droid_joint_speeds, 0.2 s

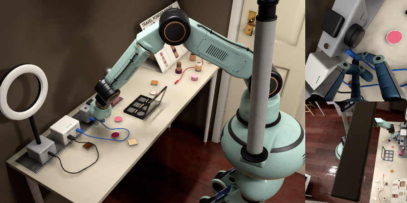R joints -31 47 89 -56 29 -103, 573 259 179, 45 -14 -88, -89 -4 -45, 13, tips 0 28 102, 8 1 141, -7 2 140. Torso joints 285. Base. Camera -201 1034 1084, 42 -68 -60, -85 -53 0

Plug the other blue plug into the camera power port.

[0.00, 0.00, 0.00, 0.00, 0.00, 0.00, 0.89, 0.000, 0.000, 0.000, 0.000, 0.000, 0.000, 0.000, 0.000, 0.000, 0.000, 0.000, 0.000, 0.00]
